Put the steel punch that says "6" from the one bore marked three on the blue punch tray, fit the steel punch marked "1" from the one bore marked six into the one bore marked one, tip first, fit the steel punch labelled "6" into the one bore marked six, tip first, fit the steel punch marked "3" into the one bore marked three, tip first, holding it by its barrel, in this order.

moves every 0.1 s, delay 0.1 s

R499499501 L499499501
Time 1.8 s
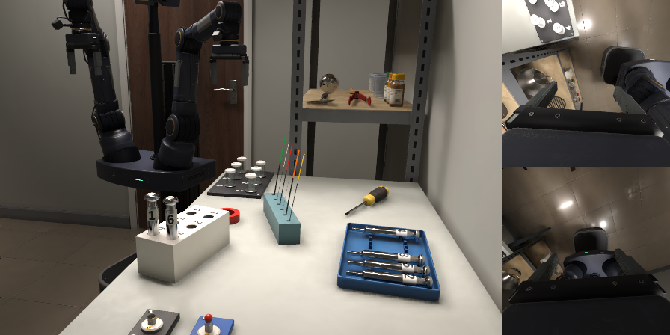C514 R360512620500600500412500547110e346485691 L482520619500600500412500547110e440482682

R499498501 L500497501
R500494501e500494500 L500493501e500494500
R500487502e500486501 L500487502e499487501
R499481502e500480501 L499481502e499480501
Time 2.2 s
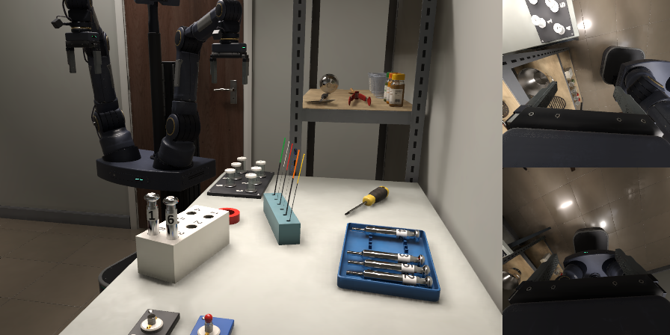C514 R360509620500600500412500547110e346483690 L482517619500600500412500547110e440479682

R499476502e500479500 L499477501e500479500
R500472501e501480497 L499472501e501479499
R500474501e501480498 L500474501e501479499
R499479501e500479500 L500478502e500479500
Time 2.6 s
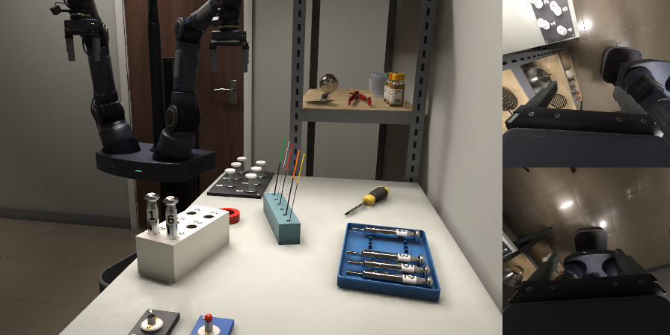C514 R360498620500600500412500547110e347474690 L482507619500600500412500547110e440470681

R499480501e500479501 L500479502e500479500
R499478501e500479500 L499478501e500479500
R500477501e500479500 L499478501e500479500
R500478501e500479500 L499478501e500479500
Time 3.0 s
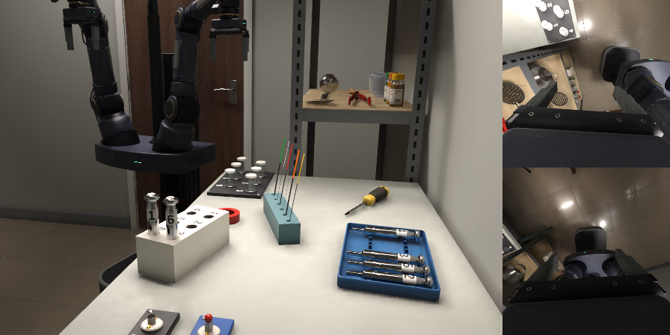C514 R360489620500600500412500547110e347465689 L482498619500600500412500547110e440461681

R499479502e500479500 L500478502e500479500
R499479502e500479501 L500478502e500479500
R500479502e499478501 L499479501e500479501
R500479501e499478501 L499479501e500478501
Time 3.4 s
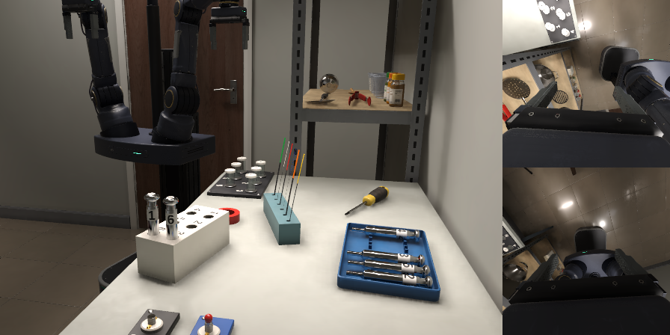C514 R360481620500600500412500547110e347456690 L482489619500600500412500547110e440452681

R499478501e500478500 L499478501e500478500
R499478501e500478500 L500477502e499478500
R500481502e500479501 L500480502e499479500
R499484502e499478503 L499484502e499479502
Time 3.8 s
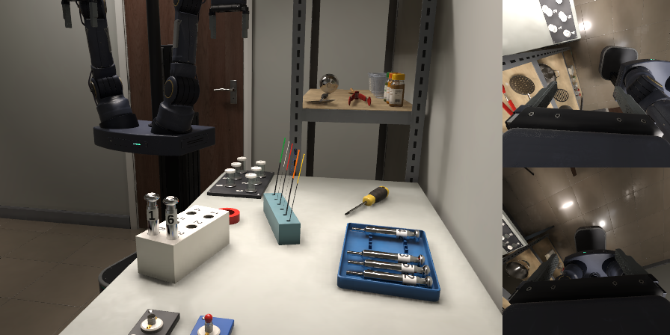C514 R360472620500600500412500547110e347447690 L482480619500600500412500547110e440443681

R499490502e499484503 L499490501e499485502
hold
hold
hold
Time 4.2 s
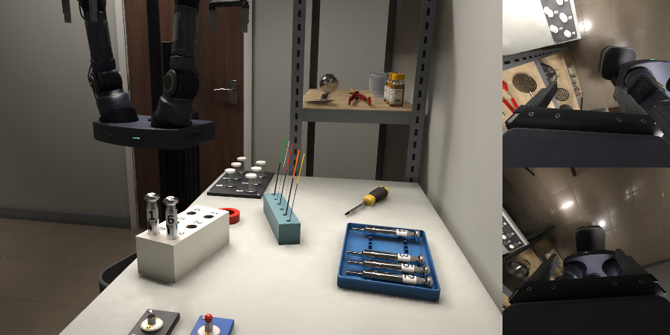C514 R360470620500600500412500547110e346443691 L482478619500600500412500547110e440439682

hold
hold
B501499502
B504498507
R499499501 B508497513
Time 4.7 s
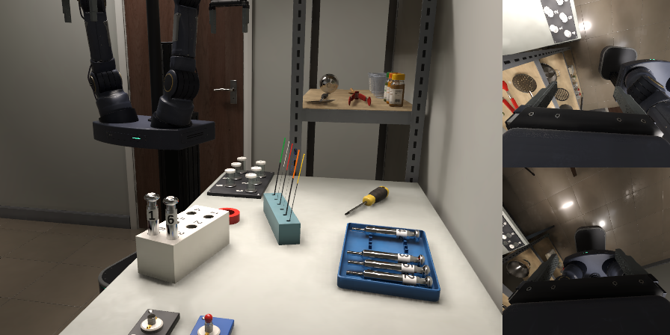C514 R360470620500600500411500546110e346443690 L482478619500600500411500546110e439439682

B512496518
B515495524
B518494530
B521492536
